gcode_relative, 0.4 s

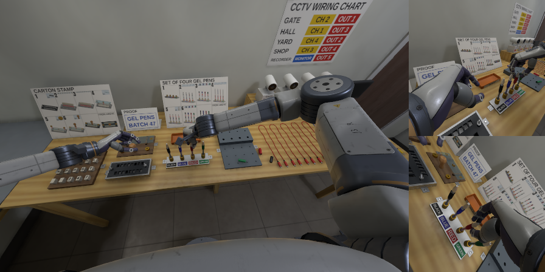R 539 4 138, 0 -1 -100, 87 49 0, 17, tips 15 31 124, 24 63 125, 7 63 125, -10 40 66, -21 39 59. L 533 249 175, 3 -73 -68, -92 24 -30, 10, tips 15 -29 124, 15 -64 125, 7 -44 74, -10 -40 66, -21 -39 60. Base. Head -7 49. Camera 128 -10 660, 66 -8 -75, -12 -99 0

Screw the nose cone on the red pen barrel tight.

T1 G91 G1 X0.0 Y-0.5 Z0.2 A-0.1 B0.2 C25.0 S17.2
T2 G91 G1 X0.0 Y0.0 Z0.0 A0.0 B0.0 C0.0 S10.2
